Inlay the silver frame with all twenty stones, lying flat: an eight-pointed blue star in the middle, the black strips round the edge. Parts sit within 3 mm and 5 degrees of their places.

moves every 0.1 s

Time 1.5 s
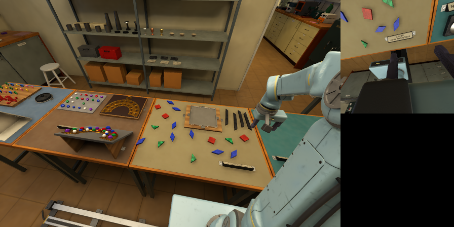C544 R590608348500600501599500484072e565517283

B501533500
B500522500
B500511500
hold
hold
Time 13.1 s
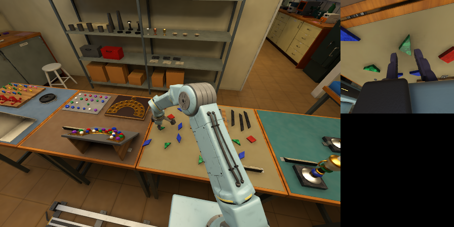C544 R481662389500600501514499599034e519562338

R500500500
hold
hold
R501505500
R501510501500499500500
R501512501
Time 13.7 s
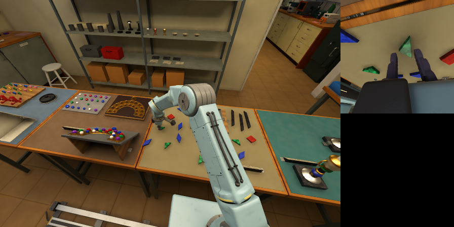C544 R481664389500600500513499599034e519563338

R501510501
R501507501
R500504502
hold
hold
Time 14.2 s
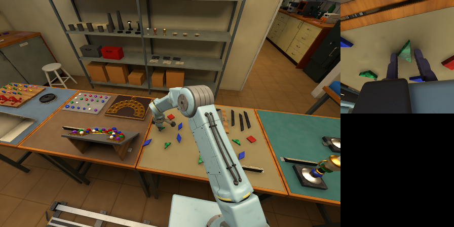C544 R481667390500600500513500599034e519565340

R500499500500500500466
hold
R500500500
hold
hold
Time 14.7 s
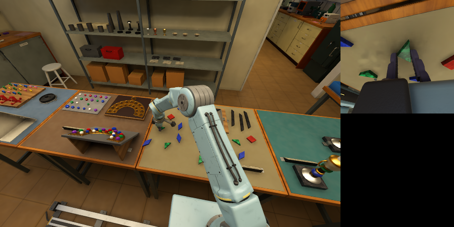C544 R481667390500600500513500599026e519565340

hold
R501493500
R503486501
R515479506
R528478512501501500500
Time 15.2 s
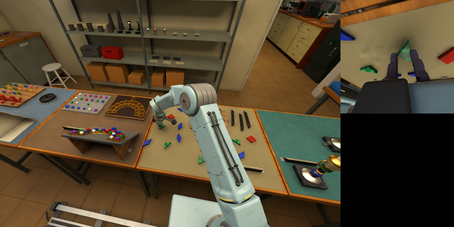C544 R484662391500600501513499599026e521562339

R540482517503501500500
R547488520503500500500
R551494522503500499500
R552498522503501499500
R552500521504501499500
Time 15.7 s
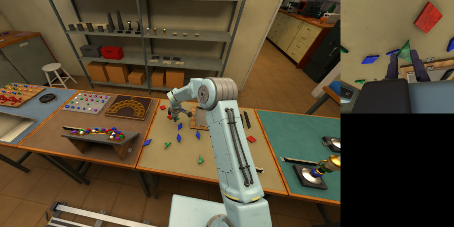C544 R506656400501600505514495599026e536558340

R553500522504501500500
R553500522504500500500
R552500522503500499500
R551501521503501499500
R551500522504501499500
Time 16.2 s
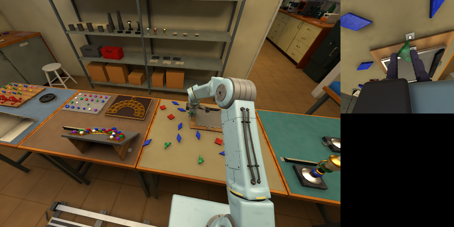C544 R537656414502599512515487598026e552560342

R552500522504500500500
R550501521503500500500
R547501519503501499500
R541502517503501499500
R530502513
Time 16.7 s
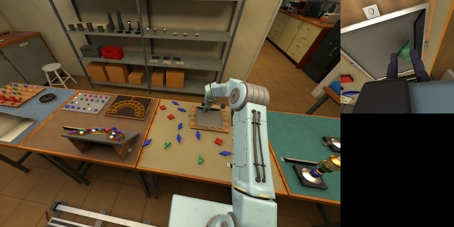C544 R563656425503598518516481597026e566567345

R518503508502500500500
R508502503
hold
hold
hold
hold
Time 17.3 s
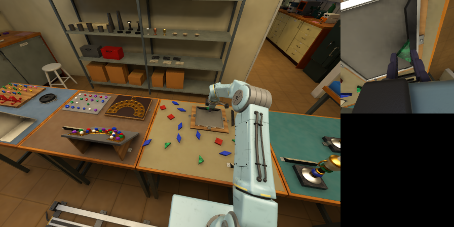C544 R568657427503598520516480597026e569569345

R500503501
R499506501499500500500
R499508501
R500507501
R501505501
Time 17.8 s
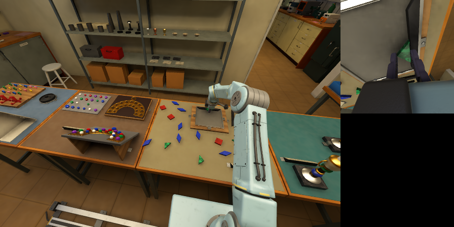C544 R568660427503598519516481597026e568572347

R500504502
R500503501
R500503500500500499510
R500502500500500499506
R499501500500500500500
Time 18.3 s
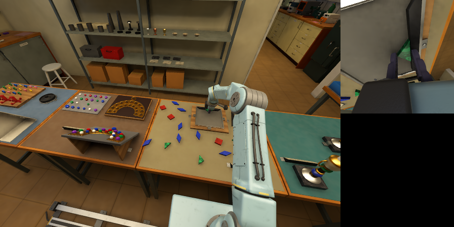C544 R568662428504598519516480597033e568573347

hold
hold
hold
hold
hold
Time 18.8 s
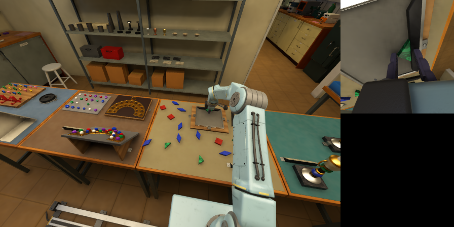C544 R568662428504598519516480597032e568573347

hold
hold
R500493500
R497487498500501500500
R486488488499506501500
R474493476498512503500
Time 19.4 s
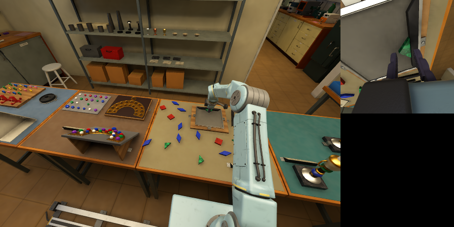C544 R565658426504598518520481596032e566569346

R465495469498516503500
R461497465497518503500
R458500463496518503500
R460500463496518503500
R459500463497519503500
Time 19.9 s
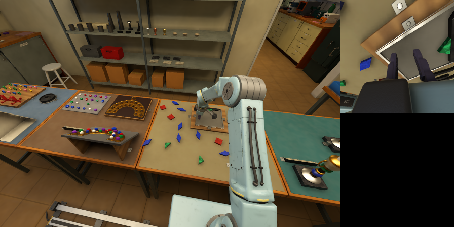C544 R545657407503599512550488586032e553555339

R459500464497519503500
R460500464496518503500
R460499464496518502500
R459500463496519501500
R459501464496518501500
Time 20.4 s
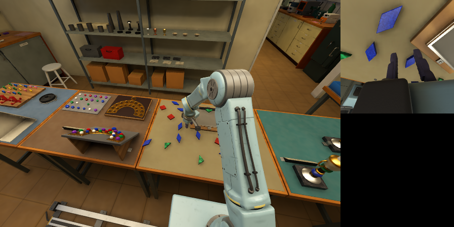C544 R522657386501600505578496563032e537547331

R463503467497517501500
R468506471497515501500
R479509481498510501500
R488510489498505501500
R495506495499502500500
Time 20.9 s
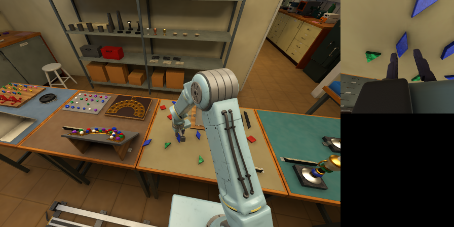C544 R508661373500600500590500543032e526546327

hold
hold
hold
hold
hold
R500506500
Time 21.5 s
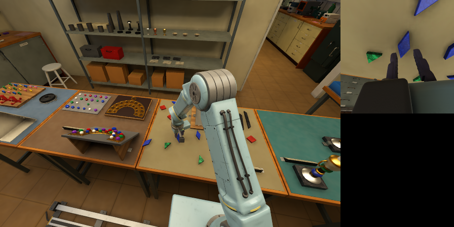C544 R508661373500600500590500543032e525546328

R500512500
R500513501
R500511501
R501507500
R501504500
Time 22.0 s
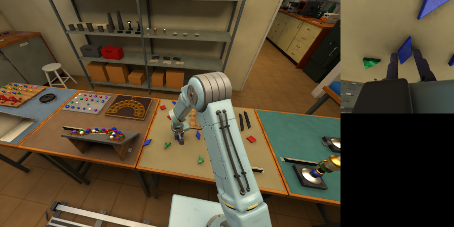C544 R508667373500600500590500543032e524549330

R501501500
hold
R500500500500500501468
R500500500
hold
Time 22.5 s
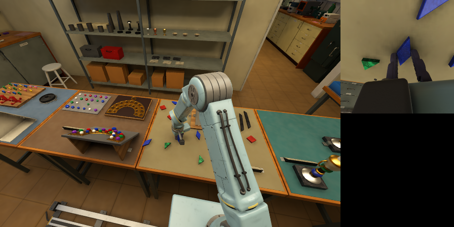C544 R508667373499600500590501543027e525550331

hold
hold
hold
R500494500
R502487502
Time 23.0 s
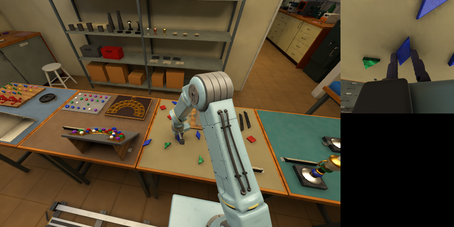C544 R508666373499600500590501543027e525549330

R509481508500499499500
R517479517501498498500
R526481526502498497500
R534486532502497497500
R537493535502497497500
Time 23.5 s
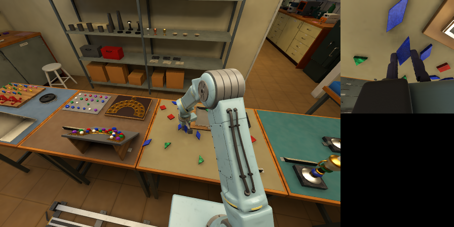C544 R521656386503600503588496547027e532546330

R538497536502496497500
R537499536502496496500
R538501535502497496500
R538501536503497496500
R538500536503496496500
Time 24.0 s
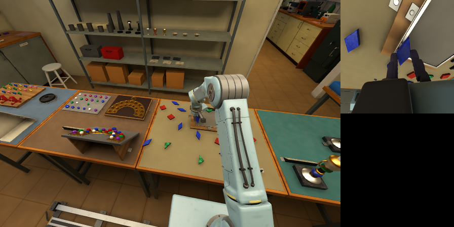C544 R541656405510599507584488552027e541554338

R537500535502496497500
R537501535502497497500
R533502532502497497500
R527502526502497497500
R520503519502498498500
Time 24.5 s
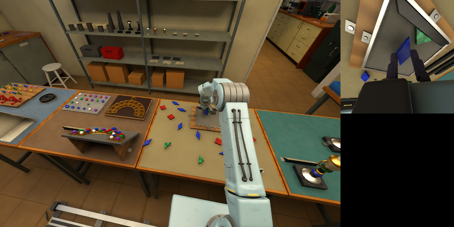C544 R558657421514598511580482557027e550566346

R513503512501499498500
R505502505
hold
hold
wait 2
R500503500
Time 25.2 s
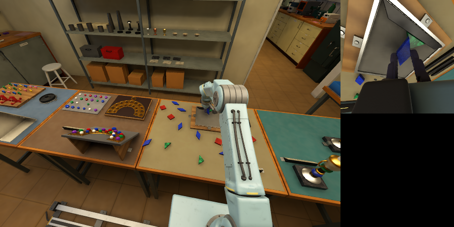C544 R561658424516598512580480557027e551569347

R500507501501500500500
R500508501
R501507500
R501505501
R501504501
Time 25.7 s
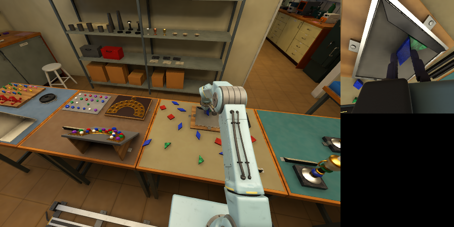C544 R561661425516598512580480557027e551571348

R501503501
R501503500500500500510
R500502500500500500505
hold
hold
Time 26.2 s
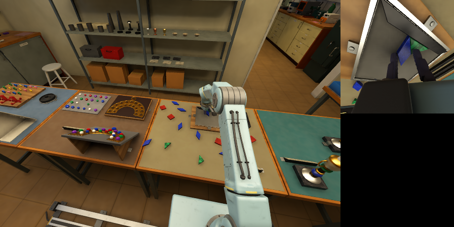C544 R561662425516598513580480557032e551572349

hold
hold
R500494500
R497488500500500500514
R483488498499499501500
R467491497498499502500
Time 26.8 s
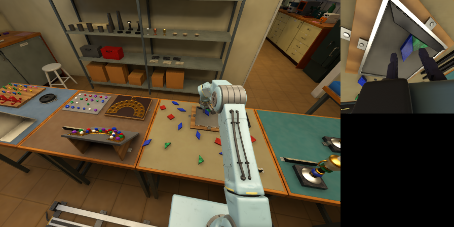C544 R558659425515598512579480557043e550570348

R454496495497499503500
R449498494497499504500
R446500494497499504500
R445500494497499504500
R445501494497498504500
